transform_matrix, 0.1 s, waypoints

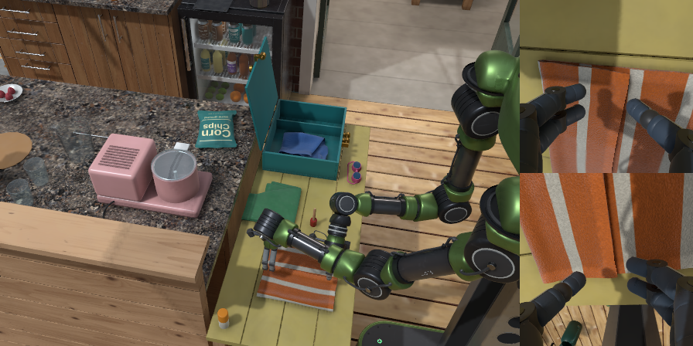R 402 -37 62, 0 18 -98, -11 -98 -18, 40, tips 0 -29 145, 12 28 146, -12 28 146. L 598 -34 63, 0 17 -99, -6 -98 -17, 40, tips 0 29 146, 12 -28 147, -12 -28 146. Base. Camera 438 921 1472, 14 -68 -72, -98 -20 -1
right matrix: 0.994 -0.108 0.001 0.402 -0.106 -0.978 0.180 -0.037 -0.019 -0.180 -0.984 0.062; gripper: 0.040; thumb: 0.000 -0.029 0.145; index: 0.012 0.028 0.146; middle: -0.012 0.028 0.146
left matrix: 0.998 -0.059 0.003 0.598 -0.059 -0.984 0.168 -0.034 -0.007 -0.168 -0.986 0.063; gripper: 0.040; thumb: 0.000 0.029 0.146; index: 0.012 -0.028 0.147; middle: -0.012 -0.028 0.146
base: 0.000 0.000 0.000

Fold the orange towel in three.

right matrix: 0.994 -0.108 -0.003 0.403 -0.107 -0.987 0.119 -0.052 -0.015 -0.119 -0.993 0.072; thumb: 0.000 -0.030 0.145
left matrix: 0.998 -0.060 0.000 0.598 -0.059 -0.991 0.117 -0.050 -0.007 -0.117 -0.993 0.072; middle: -0.012 -0.029 0.146
